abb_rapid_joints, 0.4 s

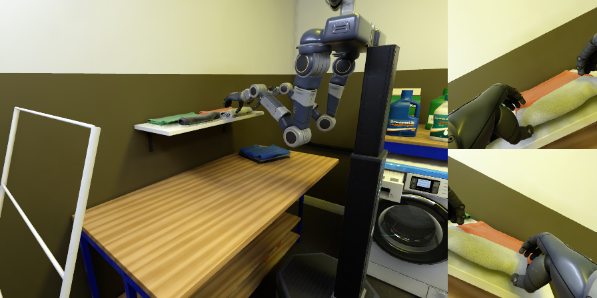R joints -11 15 1 109 -1 -52 13, 579 -98 1202, 55 23 -80, 83 -3 56, 44, tips 15 18 125, 21 77 125, 4 77 125, -13 77 122, -28 80 110. L joints -22 15 10 110 -3 -53 13, 574 86 1202, 55 -23 -80, -83 -4 -55, 46, tips 15 -17 124, 21 -77 125, 4 -78 125, -12 -78 121, -28 -80 110. Torso joints 790. Base. Camera -291 1158 1354, 64 -72 -28, -75 -66 -3
T_ROB_R: MoveAbsJ [-11.0,15.3,0.6,109.4,-0.6,-52.3,13.2], vmax, fine, tool0;
T_ROB_R: g_MoveTo 44.1;
T_ROB_R: Set_thumb [15.1,17.6,124.6];
T_ROB_R: Set_index [21.2,76.7,125.3];
T_ROB_R: Set_middle [4.0,76.7,125.1];
T_ROB_R: Set_ring [-12.8,76.5,122.0];
T_ROB_R: Set_little [-28.0,79.6,109.9];
T_ROB_L: MoveAbsJ [-22.0,15.2,10.4,109.9,-3.4,-52.7,13.0], vmax, fine, tool0;
T_ROB_L: g_MoveTo 45.7;
T_ROB_L: Set_thumb [14.7,-16.7,124.4];
T_ROB_L: Set_index [21.1,-77.4,125.0];
T_ROB_L: Set_middle [3.9,-77.5,125.0];
T_ROB_L: Set_ring [-12.2,-77.7,121.5];
T_ROB_L: Set_little [-27.8,-80.3,109.7];
Set_torso [789.9];
Set_base [0.0,0.0,0.0];

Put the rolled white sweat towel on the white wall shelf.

T_ROB_R: MoveAbsJ [-10.8,18.7,0.4,113.1,0.4,-62.3,12.2], vmax, fine, tool0;
T_ROB_R: g_MoveTo 96.0;
T_ROB_R: Set_thumb [15.1,-11.8,123.3];
T_ROB_R: Set_index [21.2,105.5,124.4];
T_ROB_R: Set_middle [4.0,105.7,125.2];
T_ROB_R: Set_ring [-12.5,105.1,121.4];
T_ROB_R: Set_little [-27.4,102.4,103.4];
T_ROB_L: MoveAbsJ [-21.6,18.7,10.2,113.4,-2.5,-62.7,11.7], vmax, fine, tool0;
T_ROB_L: g_MoveTo 96.0;
T_ROB_L: Set_thumb [15.1,11.8,123.1];
T_ROB_L: Set_index [21.1,-104.0,124.9];
T_ROB_L: Set_middle [3.9,-106.3,125.0];
T_ROB_L: Set_ring [-12.2,-106.7,121.6];
T_ROB_L: Set_little [-27.9,-103.7,102.4];
Set_base [-0.1,0.2,0.0];
